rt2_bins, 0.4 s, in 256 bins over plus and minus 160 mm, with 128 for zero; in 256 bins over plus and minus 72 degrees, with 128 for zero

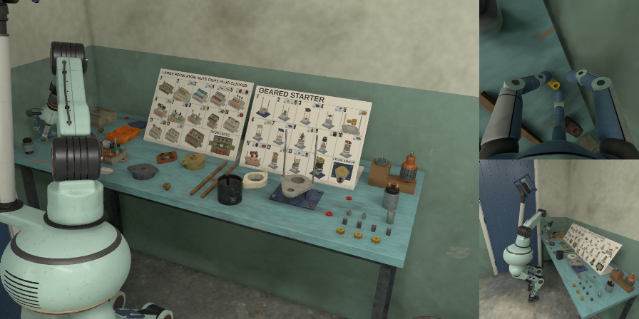R 375 580 26, -6 50 -87, 81 53 25, 27, tips 0 -22 147, 19 11 146, -18 11 147. Base. Camera -875 -868 783, 81 38 -44, 43 -90 1

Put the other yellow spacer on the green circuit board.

0 128 128 128 128 128 128 229 128 134 128 124 126 128 132 126 128 128 128 128
